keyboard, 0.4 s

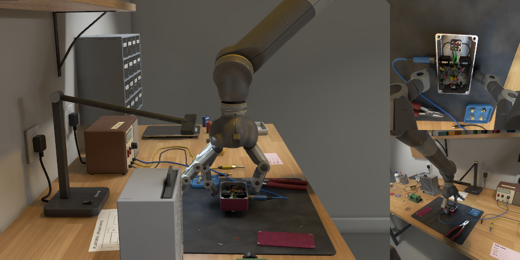R 84 380 1045, 0 100 0, -100 0 7, 71, tips 0 -49 176, 30 123 158, 0 45 178, -30 123 159. Camera 1289, 0 22 97, 100 2 0

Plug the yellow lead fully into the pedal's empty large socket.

> f3 x3 thumb 0 5 -6 middle 0 -6 -6
